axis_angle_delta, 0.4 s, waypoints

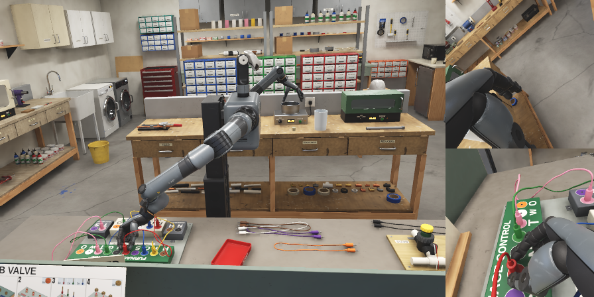R -378 -661 67, -1 -71 -70, -97 19 -17, 7, tips 16 30 124, 25 63 125, 6 43 73, -13 41 64. L 332 635 359, 0 0 -100, -100 0 0, 96, tips 17 13 122, 29 -106 123, 6 -107 125, -18 -107 121. Base. Camera 193 -1758 868, -14 93 -33, 99 13 -5

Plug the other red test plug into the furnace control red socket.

right position: 0.1 -0.3 2.2; rotation: -0.66 0.75 0.04 0.5; gripper: 0.7; thumb: 0.0 0.0 0.0; index: 0.1 0.0 0.0; middle: 0.0 0.1 0.2; ring: 0.0 -0.1 0.2
left position: 0.0 0.0 0.0
base: 0.0 0.0 0.0
